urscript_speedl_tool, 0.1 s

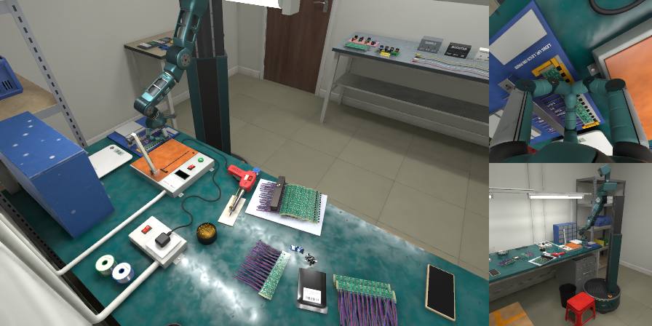R -420 790 1076, 0 100 0, -10 0 -99, 2, tips 0 -8 136, 8 5 136, -8 5 136. Base. Camera 1560, 0 66 75, 100 0 0

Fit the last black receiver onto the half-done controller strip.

speedl(in_tool([0.005, 0.003, 0.012, 0.00, 0.00, 0.00]), a=5)
rq_move(255)
set_thumb([0.000, 0.000, 0.000])
set_index([0.000, 0.000, 0.000])
set_middle([0.000, 0.000, 0.000])
set_base([0.000, 0.000, 0.00])
